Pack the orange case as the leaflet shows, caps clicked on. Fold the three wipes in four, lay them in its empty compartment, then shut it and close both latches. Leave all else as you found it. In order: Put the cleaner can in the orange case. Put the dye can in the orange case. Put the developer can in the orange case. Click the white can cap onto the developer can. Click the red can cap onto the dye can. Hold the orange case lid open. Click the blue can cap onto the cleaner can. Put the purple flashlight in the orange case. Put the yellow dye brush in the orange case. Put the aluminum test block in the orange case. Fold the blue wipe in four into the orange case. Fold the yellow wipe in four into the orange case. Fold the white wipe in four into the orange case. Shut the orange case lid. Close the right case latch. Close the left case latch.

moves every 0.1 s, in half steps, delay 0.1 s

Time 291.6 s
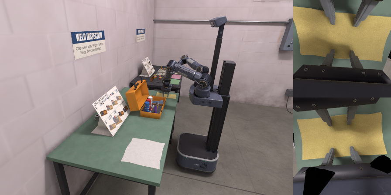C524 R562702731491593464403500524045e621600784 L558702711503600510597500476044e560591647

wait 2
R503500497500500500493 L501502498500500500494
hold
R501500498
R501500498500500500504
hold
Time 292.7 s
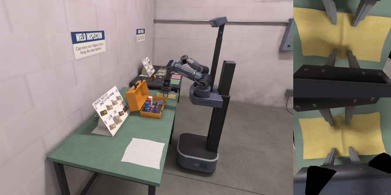C524 R563702731491593464403500524039e621600784 L558702711502599510597500476033e560591647

hold
R501500498500500500494 L501502498500500500494
hold
hold
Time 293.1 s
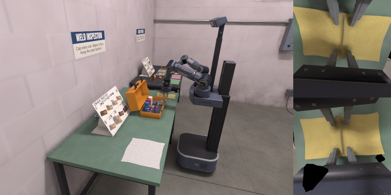C524 R563702731491593464403500524028e621600785 L558702711502599510597500476028e560591647

hold
R501500496500500500494 L501502496500500500494
hold
R503500499500500500494 L501502498500500500494
hold
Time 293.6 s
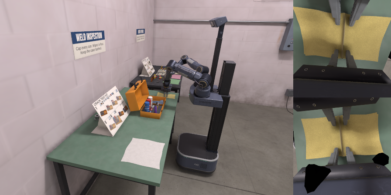C524 R563702731491593464403500524022e621600785 L558702711502599510597500476022e560591647

R501500498
R501500498500500500495 L503502497500500500495
hold
hold
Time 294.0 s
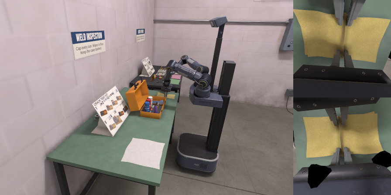C524 R563702731491593464403500524011e622600785 L558702711502599510597500476011e560591647

R501500498502500501497 L501502498500500500496
R501500498502500501497
L501502498500500500503
hold
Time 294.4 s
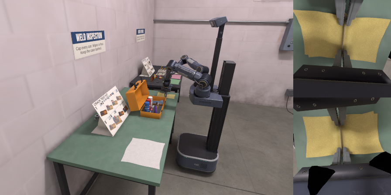C524 R562702731491593464403500524006e621600784 L558702711502600510597500476005e560591647

R501500496500500500497 L503502499502500501497
hold
hold
R503500499500500500504 L501502496500500500504
R503500499500500500504 L501502496500500500504
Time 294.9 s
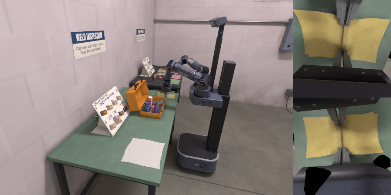C524 R562702731491593464403500524002e621600784 L558702711502599510597500476003e560591647

L501502498500500500504
hold
hold
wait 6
R501494498 L501496496
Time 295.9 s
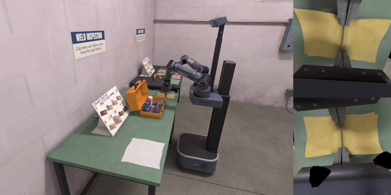C524 R563702731491593464403500524002e622600785 L558702711502599510597500476002e560591647

R501488498 L501488496
R501482496 L503484499
R501480496 L503482499e497498490
R501478498 L501478498
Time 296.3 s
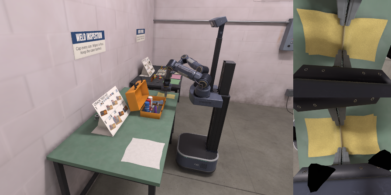C524 R563700731491593464403500524002e622598784 L558701711502599510597500476002e560590647

R501476498 L501476496
R501472498 L501472498
R501468498 L501468498
R501464498 L501464498
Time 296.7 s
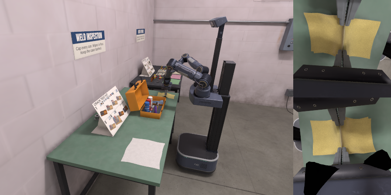C524 R563695731491593464403500524002e624595784 L558696711502599510597500476002e560587645

R501462498 L503462499
R503460499 L503458499
R503458499 L503460497
R501458498 L501460498
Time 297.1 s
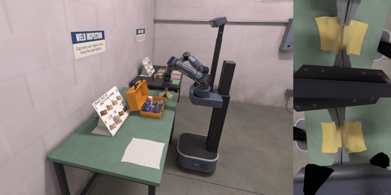C524 R563687731491593464403500524002e626590784 L558688711502599510597500476002e561582642

R501458496 L501458498
R501460496e511484498 L501458498
R501460496e511488500 L499460496
R499458496 L500460494
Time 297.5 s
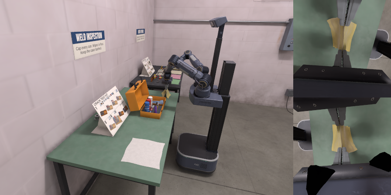C524 R563678731491593464403500524002e629585783 L558679711502599510597500476002e563578640

R499458491 L499458491
R498460487 L498458487
R495456483 L495456483
R495456479 L497458480
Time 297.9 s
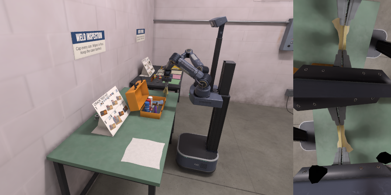C524 R562669730491593464403500524002e631580781 L557670710502599510597501476002e564573636

R495456477 L495458477
R495458477 L493458476
R495460479 L495460479
R496474486 L498476487
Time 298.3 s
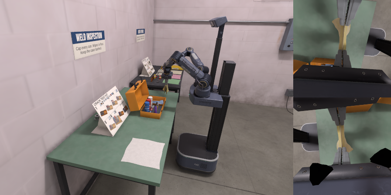C524 R561660726491593464403500524002e631575778 L556661706502599510597500476002e566567630

L500492494
hold
hold
hold
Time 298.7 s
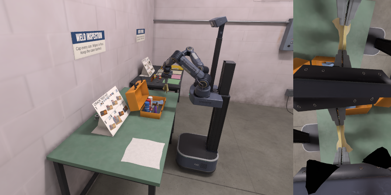C524 R560657724491593464403500524002e631573777 L555658704502599510597500476002e567566628

hold
hold
hold
hold
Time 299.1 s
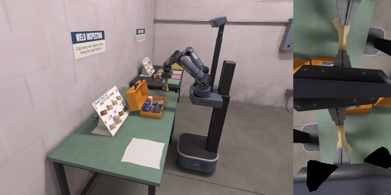C524 R560657724491593464403500524002e631573778 L555658704502599510597500476002e567566628

hold
hold
hold
hold
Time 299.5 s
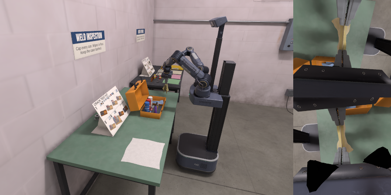C524 R560657724491593464403500524002e631573778 L555658704502599510597500476002e567566628

hold
hold
hold
hold
R486494474502500505500 L486490474501500504500e498496476
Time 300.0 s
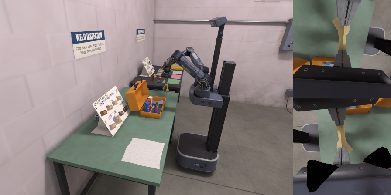C524 R560657724491593464403500524002e631573778 L555658704502599510597500476002e567566628

R471488451503500510500 L471484451503500510500
R464484440504502512500 L462482440504500512500
R463484442504502514500 L463482442504500512500
R464484445504500514500e466496477 L464482445502500513500
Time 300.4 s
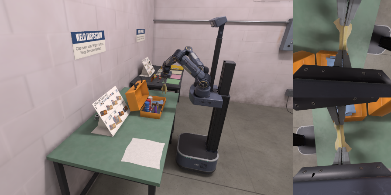C524 R554655715484593466403493525002e626572774 L549655694496599512597507476002e568563620

R464484445502500513500 L462484444502500513500
R464484445502500513500 L462484444504502514500
R466484447504500512500 L464484445504502514500
R464484445505500515500 L464486445504500514500
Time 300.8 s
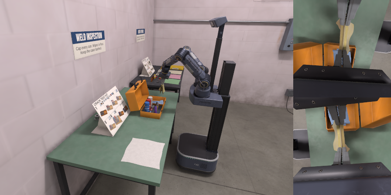C524 R546652703475591468404483524002e619570768 L541652683485598514595518475002e572558610

R466486447505502517500 L466488447504500514500
R465488449505502517500 L466490447505500517500
R465490449504500518500 L465492449504500518500
R466494452504500518500 L466494452504500518500
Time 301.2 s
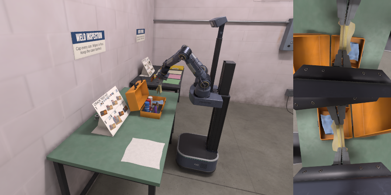C524 R539650693466589471407473524002e612567759 L534650672476596517593528476002e577554601

R467494454506500519500e470492460 L465494454506500519500
R465496454505500521500 L465494454506500519500
R464498458505500521500 L465496456505500521500e517494476
R465498462505500521500 L465498462505500521500
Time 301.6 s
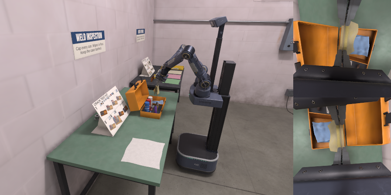C524 R530649681452584474413457523002e605564750 L525649661461590521587543477002e582551595

R463498468506500519500 L463500468506500519500
R462500476504500518500 L462502476504498518500
R459504483504500518500 L457504483504498518500
R460506494505500517500 L458506493505500517500
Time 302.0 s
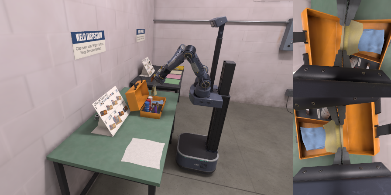C524 R521649674441577477420444521002e600564740 L516649654449582524580556479002e584551593

R458508498505500517500 L458508498505500517500
R457510502503500516500 L459510502503500516500
R461512503504500514500 L460510505504500514500
R461512507504500514500 L460512505504500514500
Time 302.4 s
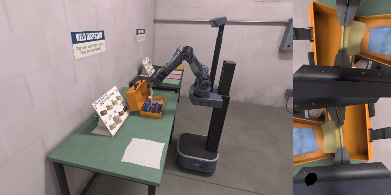C524 R511652674432570479427435519002e596567736 L506652654440575526573565481002e581553596

R464512506502500511500 L463512504502500511500
R465514509503500510500 L465512509503500510500
R466516511503502510500 L467514509503500510500
R466516511501502509500 L467516509503500510500
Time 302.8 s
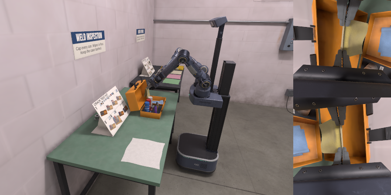C524 R504654675427566480431429517002e591572735 L499655655435571528569570482002e574560594

R469514508502500507500 L469514508501500509500
R483506505 L481506506
R497500503
R504498501499500502500
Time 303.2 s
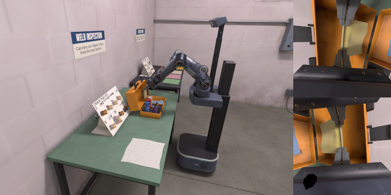C524 R497658677424563481435426517002e588578735 L492658656431567528565574483002e568566593

hold
hold
hold
hold
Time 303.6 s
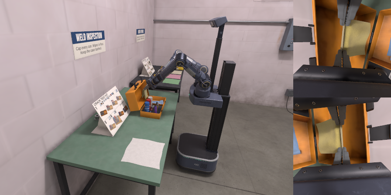C524 R497658677424562481435426517002e588578735 L492658656431567528565574483002e568566593

R503496503 L504498501
L503498503
hold
hold
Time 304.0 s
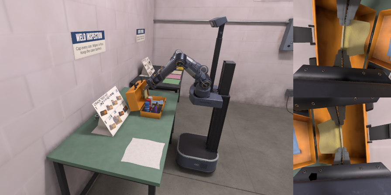C524 R498657677424562481435426517002e588578735 L492658657431567528565574483002e568566593

hold
hold
hold
hold
